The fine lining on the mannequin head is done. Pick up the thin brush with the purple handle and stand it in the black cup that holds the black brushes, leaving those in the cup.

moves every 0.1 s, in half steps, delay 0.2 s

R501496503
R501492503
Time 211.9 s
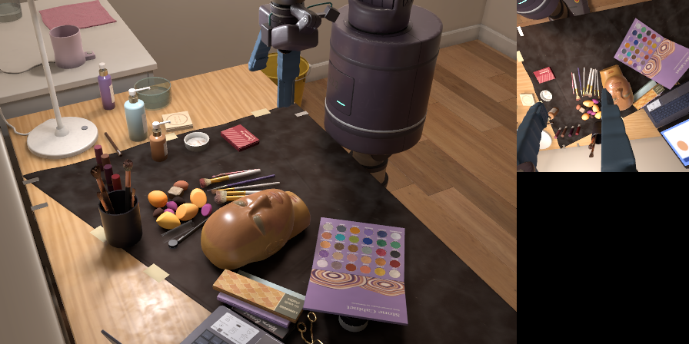C538 R514666522500600500545500410116e543553560

R501482503e500486500
R500468504e498470499
R500454504e499458502
R501446503e501454503
R501446503e501454503
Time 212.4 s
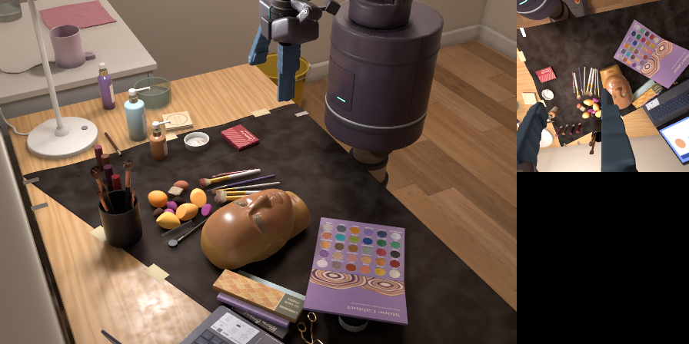C538 R514663522500600500545500410116e543550560

R501452503e498458499
R501458503e498460499
R501456503e498460499
R501456503e498460499
R501454503e500460500
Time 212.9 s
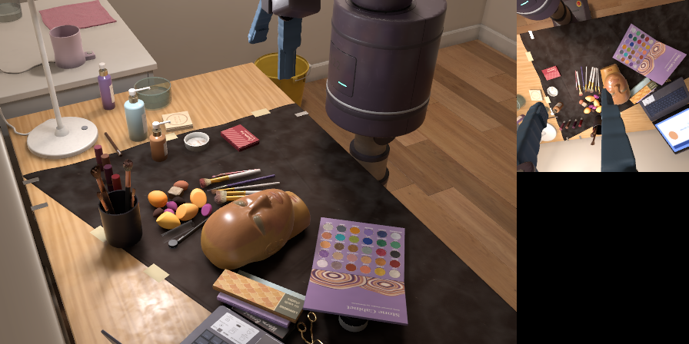C538 R514649522500600500544500410116e543538560

R501458503e500462500
R501460503e498464499
R501464503e497464496
R501474503e496470494
hold
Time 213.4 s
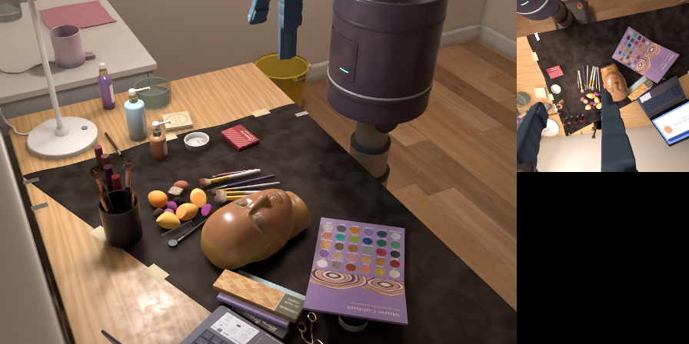C538 R514639522500600500544500410116e543527560

hold
hold
hold
hold
R491516509498500504460
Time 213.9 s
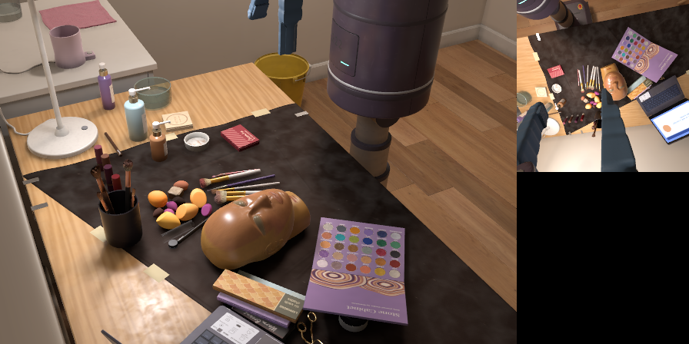C538 R514636522500600500544500410116e543523560

R478536514496502507460
R465558521496504509460
R455574523494504513460
R452588530493504514460
R449590531492504516460
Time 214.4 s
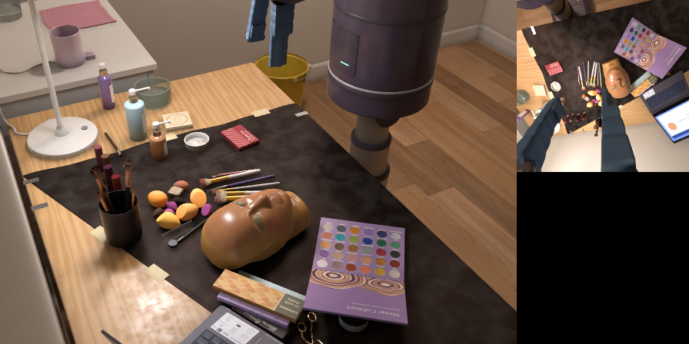C538 R510644524497600498543500410088e540527559

R447590530491506518460
R447592530493506519470
R448590528493504519500
R449592531493504519500
R446592532491506518500
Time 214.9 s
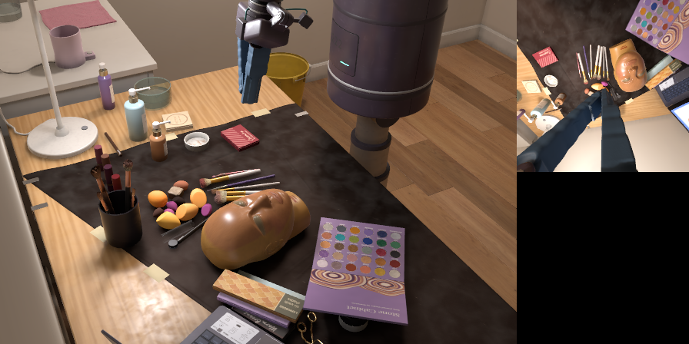C538 R494672532483598493539500408000e531542557

R447590530491506518500
R451596531494504517500
R454594529494504517500
R461598525494504517500
R465598521495504515500
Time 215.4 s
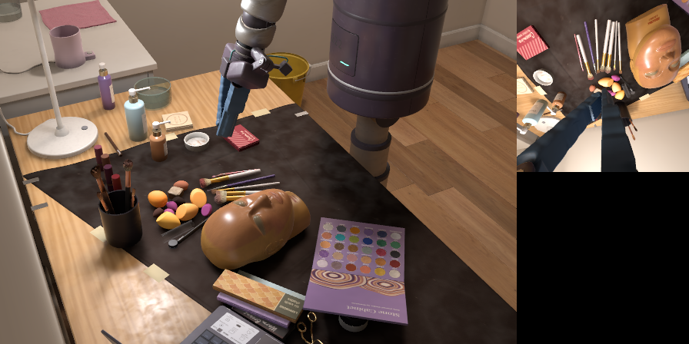C538 R481696539471595489535500406000e520565553

R474596516494502513500
R484594514496502509500
R493578510e487586498
R499554502
R502526501496500503500
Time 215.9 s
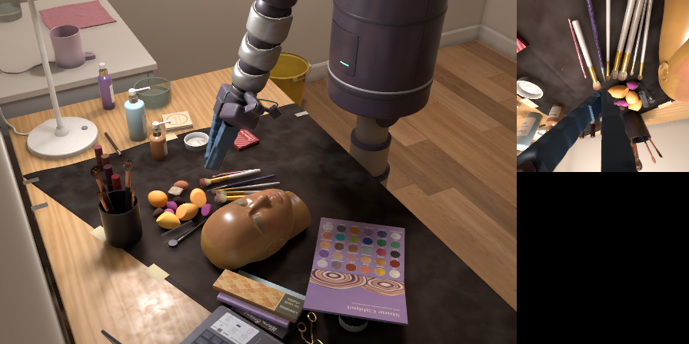C538 R471726544461591488532501405000e515595549

R501506503
hold
hold
hold
hold
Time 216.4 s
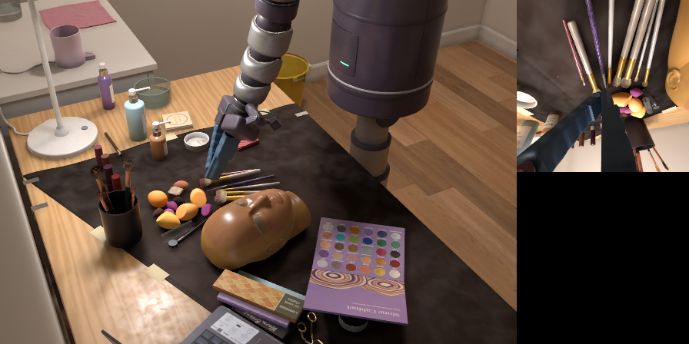C538 R471731544460591486532500405000e513603550

R502494501
hold
R501494503
R501496503
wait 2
R500498500
R496502500
R494504499502502501500
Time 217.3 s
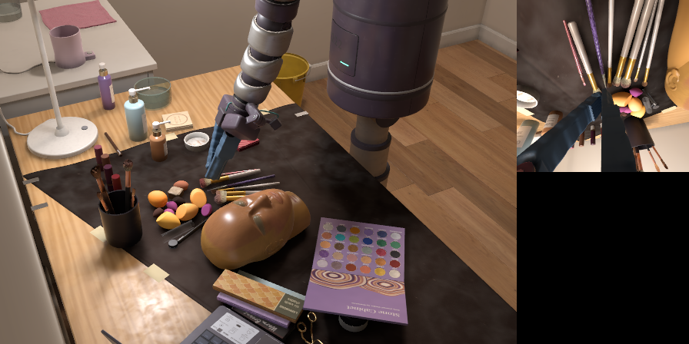C538 R471731544460591486532500405000e513602550

R496506498
R499506497
R498506499
R500508500
R503508499
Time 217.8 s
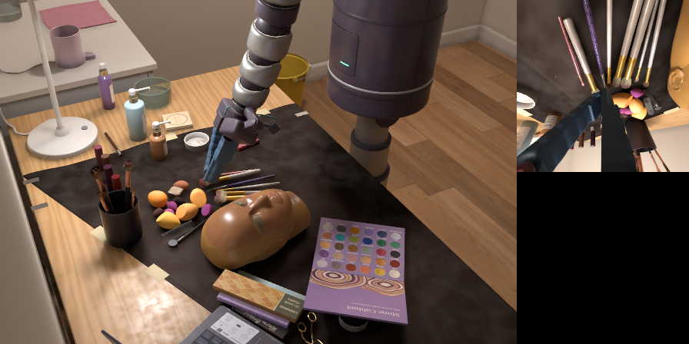C538 R470733544460591488531501405000e514604549

R502506501
R500502500
R500502500
R501502503
R501502503
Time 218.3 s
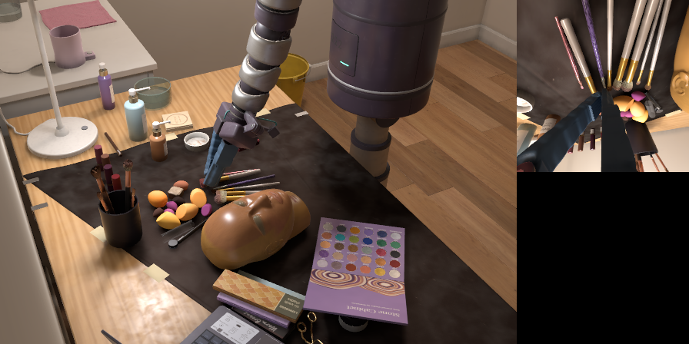C538 R470735543459591488531501405000e513607549

R502502501
R502502501
R501500503
R499500502
R499502502
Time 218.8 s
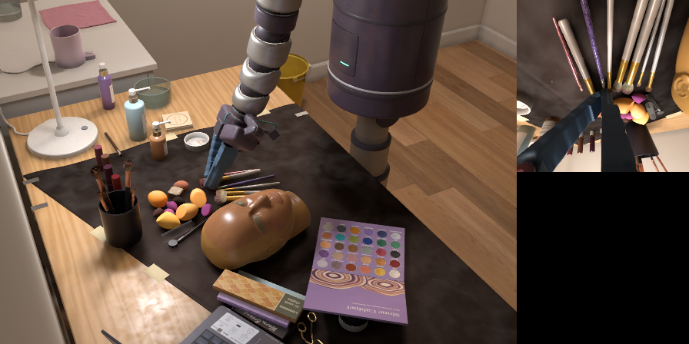C538 R470737543459591487531501405000e513608549

R501496503
hold
hold
hold
R502496501
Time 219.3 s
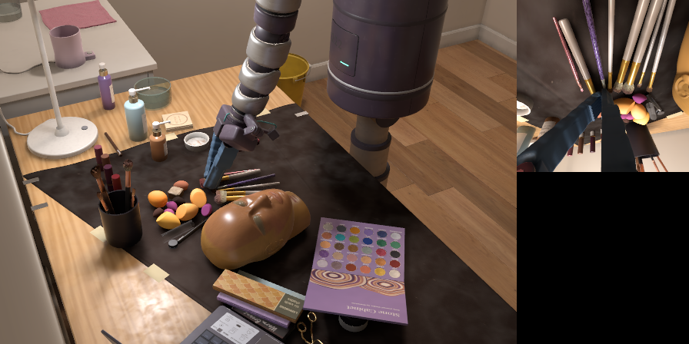C538 R469737544460591487531501405000e513609550

hold
hold
hold
hold
R502498501
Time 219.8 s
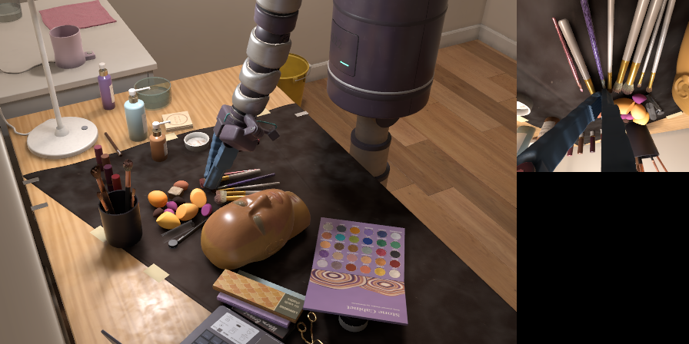C538 R470737543459591487531501405000e513609550

R504498502
R507498504
R509498504
R509498504
R509498504
R511498505
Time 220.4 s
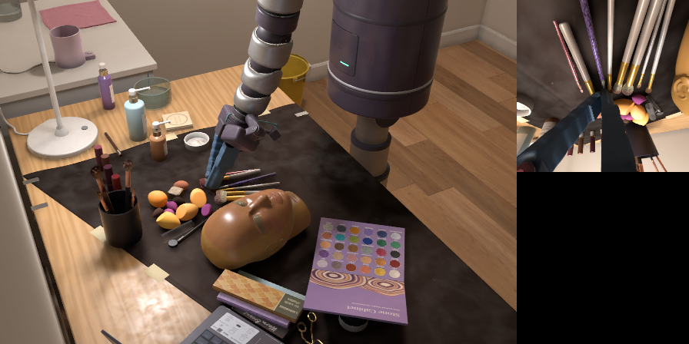C538 R471737544459590487531501405000e514609549

R511498505
R511498505
R511498505
R508498506
hold
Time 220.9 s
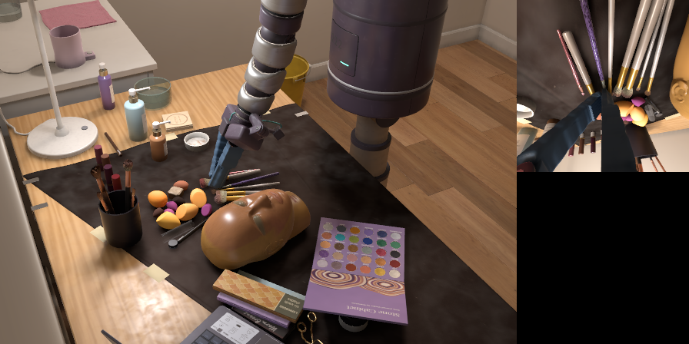C538 R473737544459590487531500405000e516609548

hold
R504498504
R509498504
R511498505
R511498505
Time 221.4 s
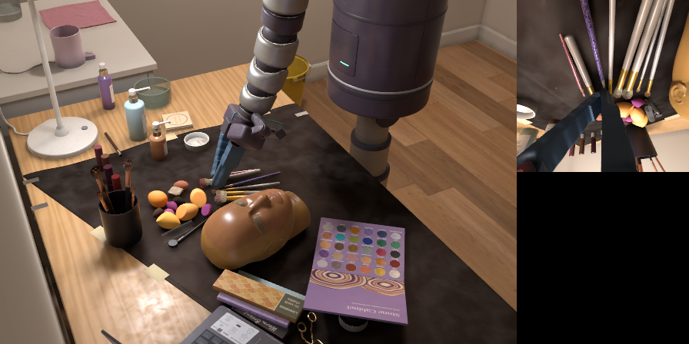C538 R474737545459590487531501405000e516609548

R509498504
R509498504
R511498505
R511498505
R510498503
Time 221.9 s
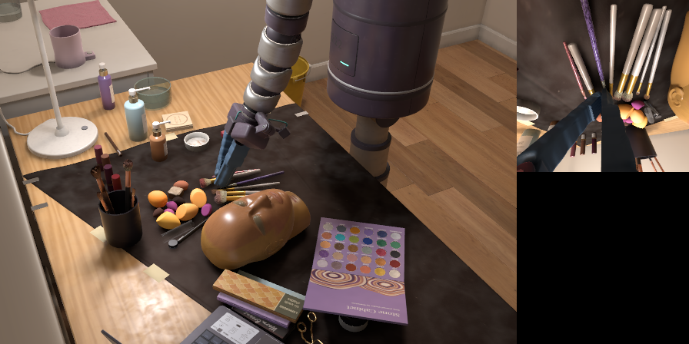C538 R476737546459590487531501405000e518609547

R510498503
R509498504
R511498505
R511498505
R511498505
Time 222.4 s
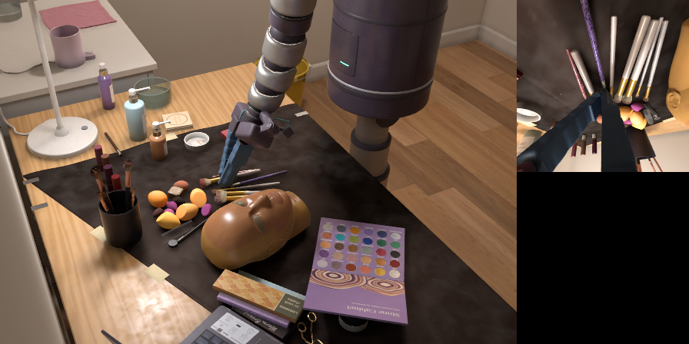C538 R479737546459590487531501405000e520609547

R509500504
R508500506
R510498507
R512498508
R511500505
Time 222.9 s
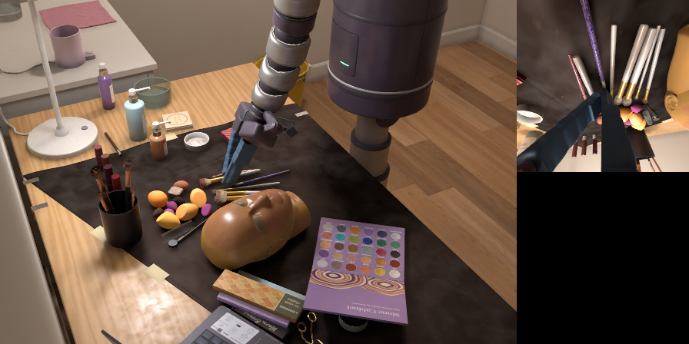C538 R481737547459590487531500405000e522609546

R511500505
R511500505
R511500505
R511500505
R511500505
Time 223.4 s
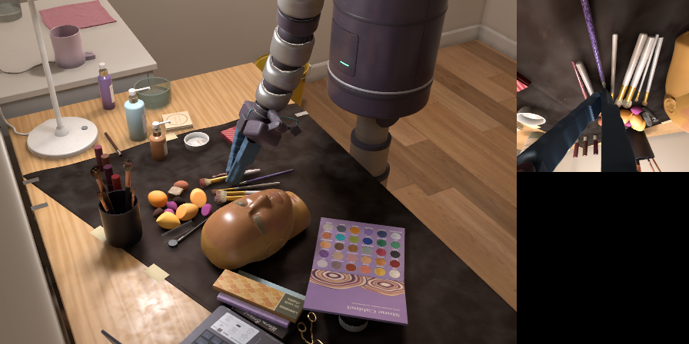C538 R483737548459590487531500405000e523609545

R509500504
R511500505
R511500505
R511500505
R511500505
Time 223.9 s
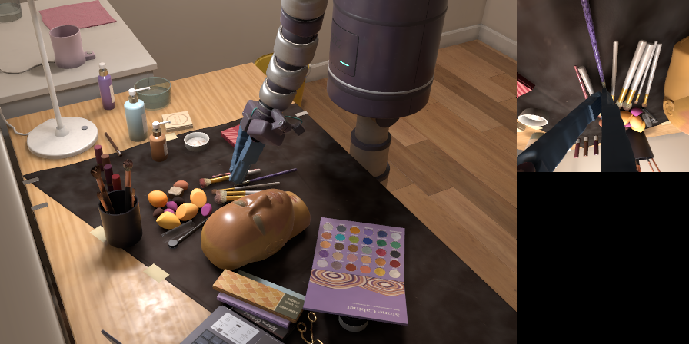C538 R485737549459590487531500405000e525610545

R511500505
hold
hold
hold
R504498504
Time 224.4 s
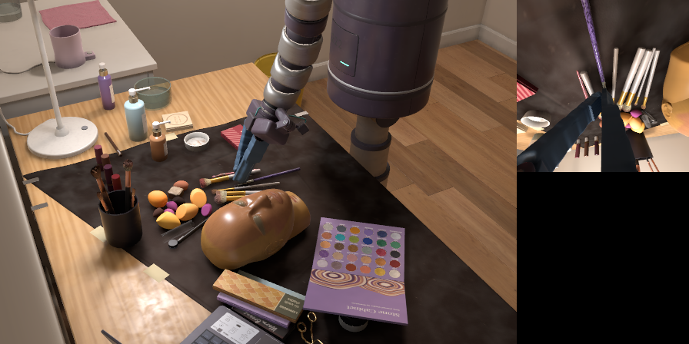C538 R488737549459590487531500405000e527610544

R509498504
R509498504
R509498504
R509498504
R511498505
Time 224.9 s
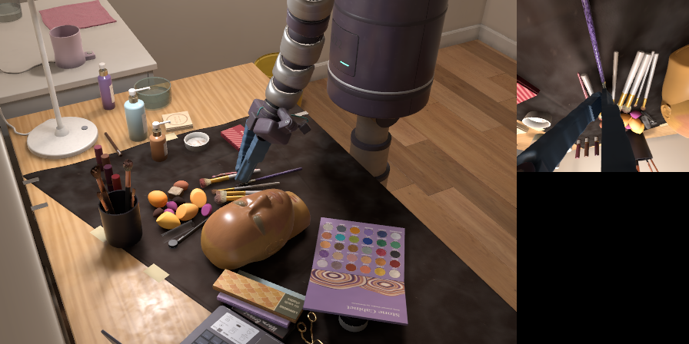C538 R489737550459591487531500405000e528610544

R511498505
R509498504
R509498504
R509498504
R509498504
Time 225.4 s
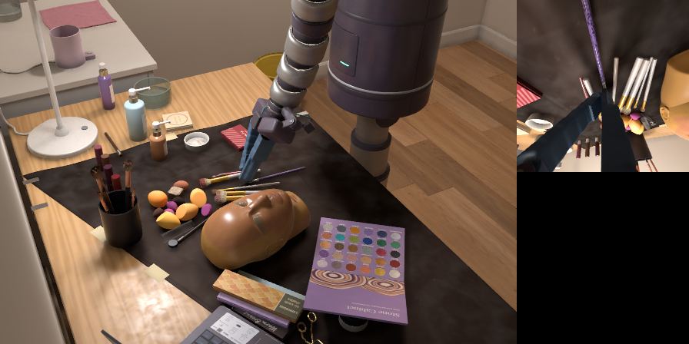C538 R491737550459590487531500405000e530610543

R508498502
R509498504
R509498504
R509498504
R509498504e498502499
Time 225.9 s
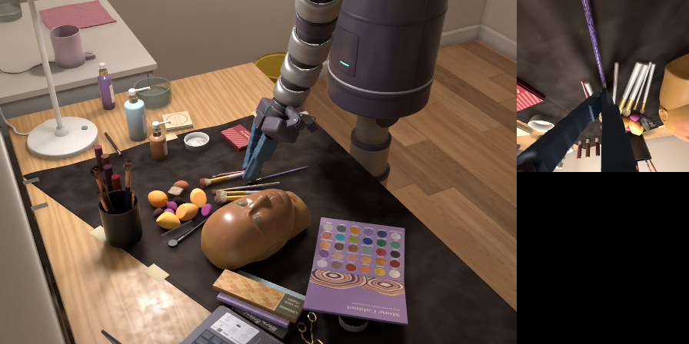C538 R494737551459591487531500405000e532611543

R509498504
R509498504
R507500504
R509500504
R511500505
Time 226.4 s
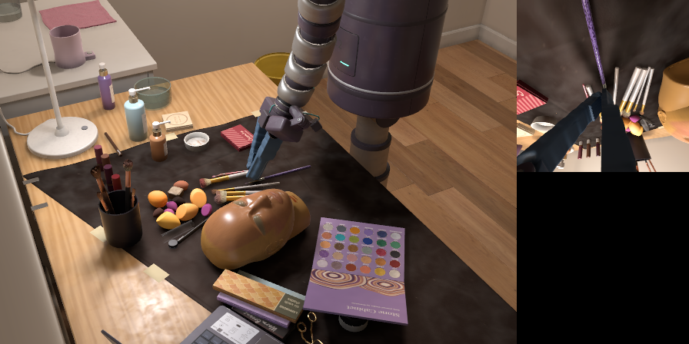C538 R496737552459590487531500405000e533611542

R511500505
R511500505
R510500507
R510500507
R510500507
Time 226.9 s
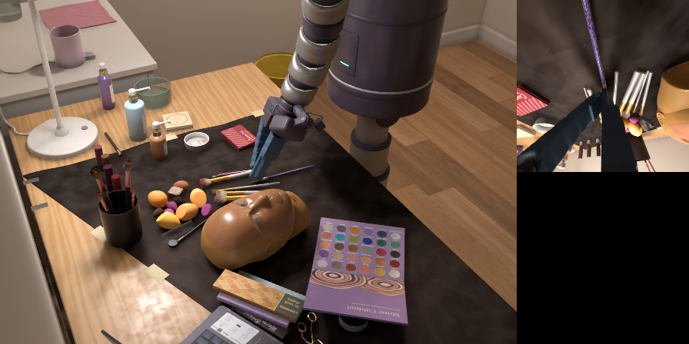C538 R498737553459590487531500405000e535612542

R510500507
R510500507
R510500507
R510500507
R510500507
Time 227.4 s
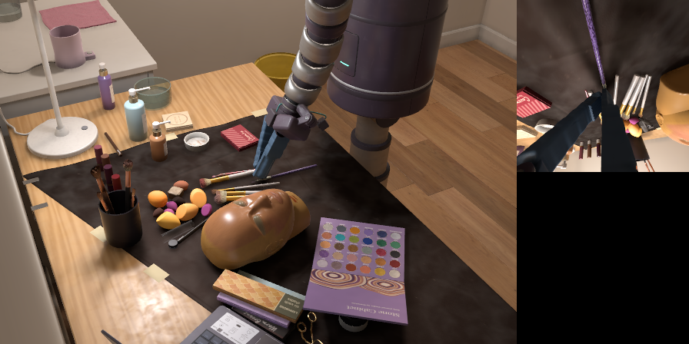C538 R500737553459590487531500405000e536612541

R511500505
hold
hold
hold
R504498504
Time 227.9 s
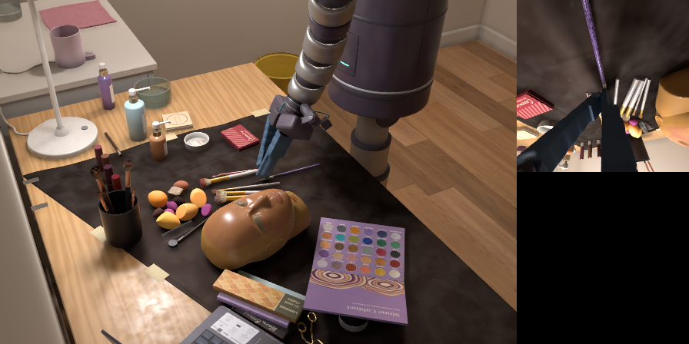C538 R502737554460591487531500405000e538612541

R509498504
R509498504
R510498503
R510498503
R510498503
R507498504
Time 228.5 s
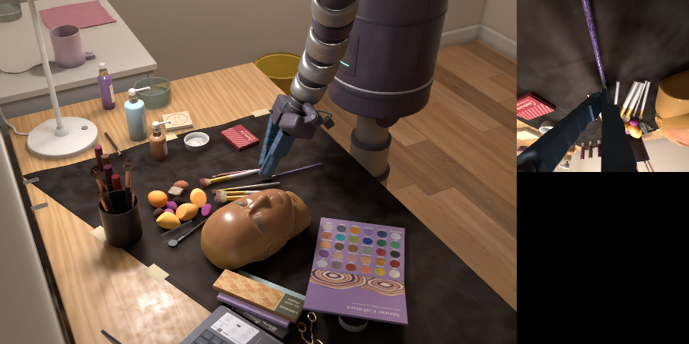C538 R504737555459590487531500405000e539613541

R507498504
R508498502
R510498503
R510498503
R509498504
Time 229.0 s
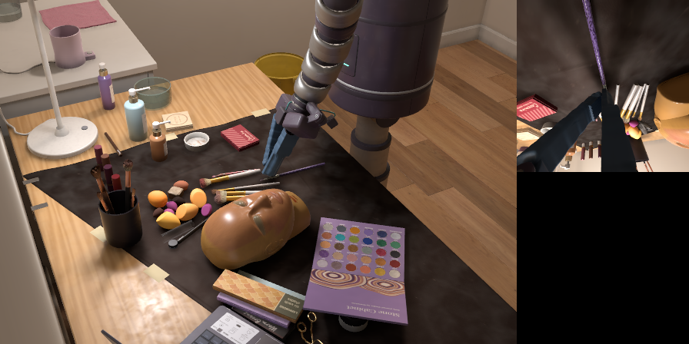C538 R506737555460591487531500405000e541613540

R509498504
R509498504
R509500504
R508498506
R508500506
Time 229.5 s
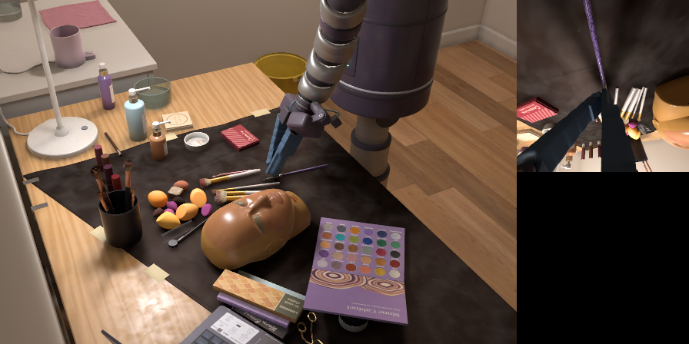C538 R509737556459590487531500405000e544614540

R510500507
R512500508
R510500507
R510500507
R510500507
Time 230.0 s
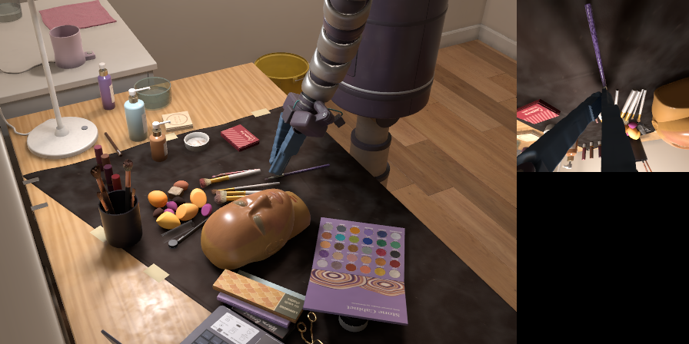C538 R511737556459590487531500405000e545614540

R511500505
R509500504
R509500504
R509500504
R509500504
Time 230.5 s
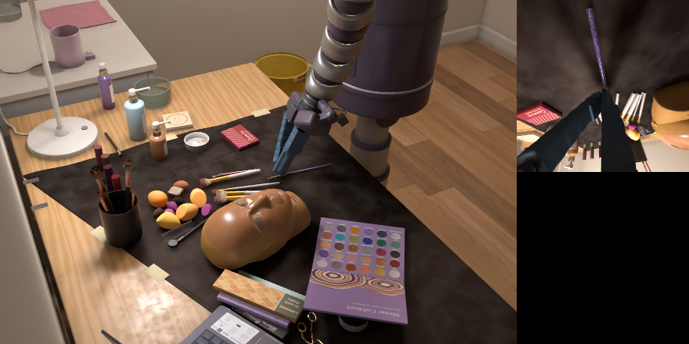C538 R513737557460591487531500405000e547615539

R509500504
R510500503
R510500503
R508500502
R508500502
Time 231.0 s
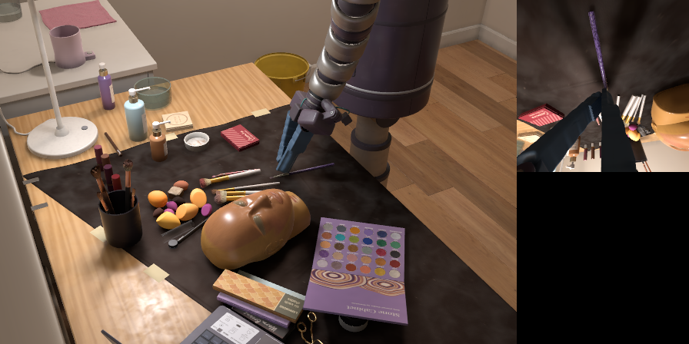C538 R515737559460591487531500405000e549615539

R510500503
R509500504e500502500
R509498504e497500501
R507498504
hold
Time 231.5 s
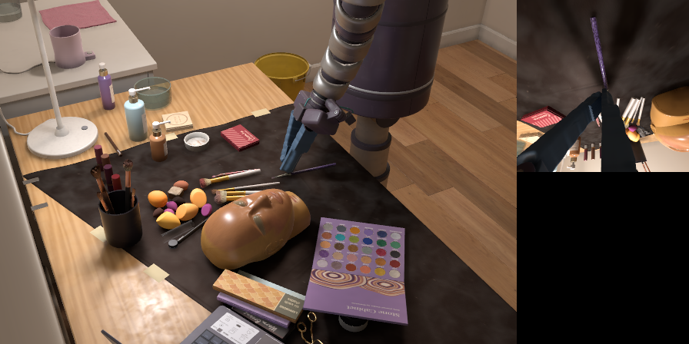C538 R518737559460591487531500405000e551616539

R503498504
hold
hold
R490486497
R479476492500502500500
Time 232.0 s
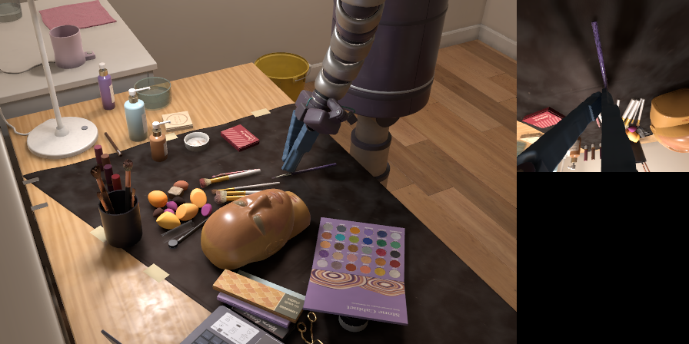C538 R519737559460591487531500405000e551616539

R469480487
R468494484
R480500490
hold
R501496503
